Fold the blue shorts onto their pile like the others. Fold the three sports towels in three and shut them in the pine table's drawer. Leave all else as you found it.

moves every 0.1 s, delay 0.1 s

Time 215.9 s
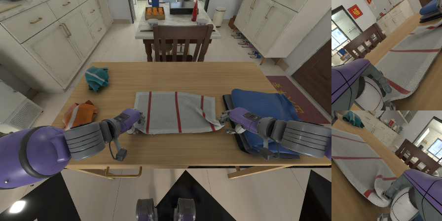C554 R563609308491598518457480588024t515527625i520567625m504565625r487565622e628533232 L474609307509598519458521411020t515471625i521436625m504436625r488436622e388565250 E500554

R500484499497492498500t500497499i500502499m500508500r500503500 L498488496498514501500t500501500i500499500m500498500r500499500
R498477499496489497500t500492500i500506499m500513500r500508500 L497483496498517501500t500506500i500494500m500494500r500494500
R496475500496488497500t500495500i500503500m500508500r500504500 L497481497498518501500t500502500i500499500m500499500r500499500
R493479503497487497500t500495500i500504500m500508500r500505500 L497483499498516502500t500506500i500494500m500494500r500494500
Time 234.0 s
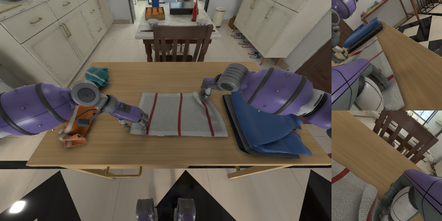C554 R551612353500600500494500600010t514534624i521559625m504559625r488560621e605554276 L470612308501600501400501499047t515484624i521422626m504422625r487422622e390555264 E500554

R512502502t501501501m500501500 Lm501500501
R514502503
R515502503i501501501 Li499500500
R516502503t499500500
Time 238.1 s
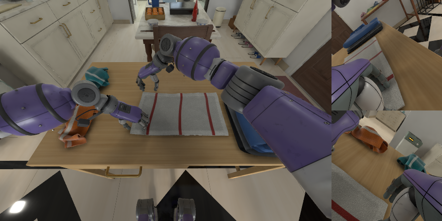C554 R480603357500600499400500504046t515516624i521577626m504577626r488578621e549552302 L470612308501600501400501500047t515484624i521422626m504422625r487422622e390555264 E500554

R495510501 Li500500499
hold
hold
L500502500m499500500
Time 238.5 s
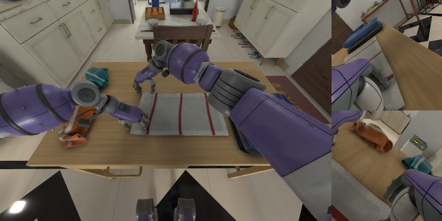C554 R476608357500600500400500500046t515516624i521577626m504578626r488578621e542553301 L470612308501600501400501500047t515484624i521422625m504422625r487422622e390555264 E500554

R500501500
R498502500
R497504500 L500502500500500500500m500500501
R495506500 L499502500499500499500i500500501
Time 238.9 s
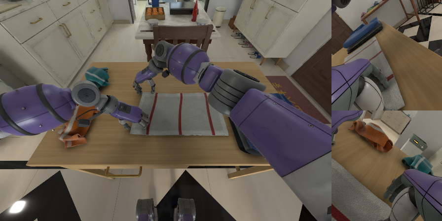C554 R476608357500600500400500500047t515516624i521577626m504578626r488578621e542553301 L470612308501600501400501500047t515484624i521422625m504422625r487422622e390555264 E500554

R495509500e492497501
R495508500
R497505501 L499502500500499499500
hold
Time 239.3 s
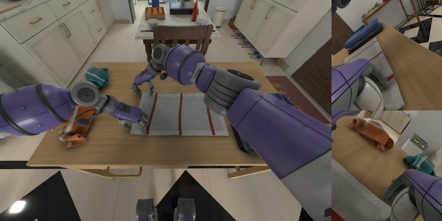C554 R474611357500600500400500500047t515516624i521577626m504578626r488578621e539552301 L470612308503600500400503500047t515484624i521422626m504422626r487422622e390555263 E500554

L499502500500500500500i501500500
hold
R500501500
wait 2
R500501500
R500502500 L500503500
R500504500 L500504500i499500500
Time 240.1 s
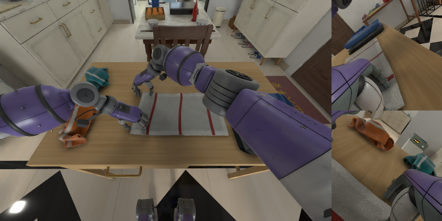C554 R474612357500600500400500500047t515516624i521577626m504578626r488578621e539552301 L470612308504600500400504499047t515484624i522422626m504422626r487422622e389555263 E500554

R500504500t501501500
R500504500 L499504500
L499505500i500499500m500499500
R500504500
hold
R500505500 L499504500
Lt499500500
Rt501502500
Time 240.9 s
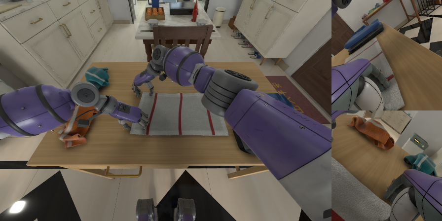C554 R474612357501600500400501500047t515515624i521577626m504578626r488578621e538552301 L470612308503600501400503499047t515484624i521422625m504422625r487422622e390555263 E500554

hold
Rm500500499
R500504500499499500500i500498499m500498499r500497500 Lt500496500i500502500m500501500r500504500
R500504500499499499500t501509499i500494499m500496499r500493500 Lt501486498i500508499m500504499r500506500
R499504500500500499500t500504500i500496500m500496500r500497500 Lt502473494i500515497m500508498
R500504500t501512499i500495500m500498500r500496500 L500505500t504460486i499524494m500513497r500504500
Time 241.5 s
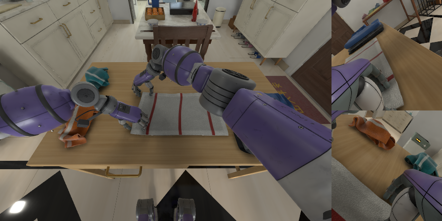C554 R474612357502600500400502499043t515517624i521574625m504575625r488574621e536552300 L470612308503600501400503499037t515477624i521425625m504424625r488426622e390555263 E500554

Rt502524495i500488498m500494499r500497500 Lt504466485i499523493m500513497r500505500
Rt504539487i499479494m500489497r500496500 Lt502482493i500515496m500510499r500506500
R500504500t505540483i499476492m501486496r500495500 L498503501t500494499i500510498m500505500r500507500
R500503500500500500500t503524489i499484494m501489497r500493500 L498504501t499500501i500507499m500502501r500505500
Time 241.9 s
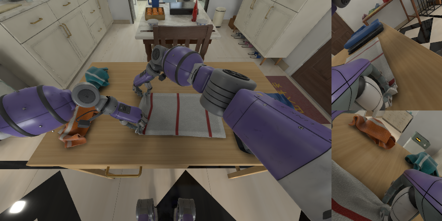C554 R474613357502600500400502499006t517543619i521561623m504566623r488570621e537552300 L471613308504600500400504499003t517455618i521437623m504436623r488433622e390556263 E500554

R500503500t501513494i500487496m500494499r500493500 L498505500499500500500t499502501i500506499
R500504501t501508498i500490498m500497501r500494500 Lt498507503i500503500m500499501r500499500
Rt500504500i500491499r500496500 L498505500500500500500t498516506i500498502m500498502r500498500
R500505500500500499500t500502500i500493499r500496500 Lt498518505
